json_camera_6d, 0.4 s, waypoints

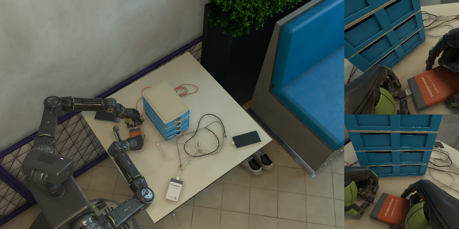R -203 133 2004, -8 -6 100, 98 -18 7, 40, tips 13 10 124, 16 84 125, 6 45 63, -10 43 56, -22 42 51. L -212 68 2062, 9 69 72, -96 25 -12, 13, tips 17 -27 106, 17 -67 108, 7 -43 74, -10 -40 66, -21 -39 60. Base. Camera 1812, -2 -50 -86
{"right": {"position": [-0.203, 0.133, 2.004], "rotation": [-0.176, -0.982, -0.070, 0.981, -0.180, 0.067], "gripper": 0.040, "thumb": [0.013, 0.010, 0.124], "index": [0.016, 0.084, 0.125], "middle": [0.006, 0.045, 0.063], "ring": [-0.010, 0.043, 0.056], "little": [-0.022, 0.042, 0.051]}, "left": {"position": [-0.212, 0.068, 2.062], "rotation": [0.264, 0.677, -0.687, -0.960, 0.253, -0.119], "gripper": 0.013, "thumb": [0.017, -0.027, 0.106], "index": [0.017, -0.067, 0.108], "middle": [0.007, -0.043, 0.074], "ring": [-0.010, -0.040, 0.066], "little": [-0.021, -0.039, 0.060]}, "base": [0.000, 0.000, 0.000]}

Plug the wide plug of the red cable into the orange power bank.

{"right": {"position": [-0.203, 0.135, 2.008], "rotation": [-0.181, -0.981, -0.065, 0.980, -0.185, 0.067], "gripper": 0.025, "thumb": [0.013, 0.047, 0.116], "index": [0.019, 0.047, 0.117], "middle": [0.006, 0.045, 0.064], "ring": [-0.010, 0.043, 0.056], "little": [-0.022, 0.042, 0.051]}, "left": {"position": [-0.211, 0.068, 2.063], "rotation": [0.261, 0.677, -0.688, -0.961, 0.248, -0.120], "gripper": 0.005, "thumb": [0.017, -0.032, 0.106], "index": [0.017, -0.062, 0.108], "middle": [0.007, -0.043, 0.074], "ring": [-0.010, -0.040, 0.065], "little": [-0.021, -0.039, 0.060]}, "base": [0.000, 0.000, 0.000]}
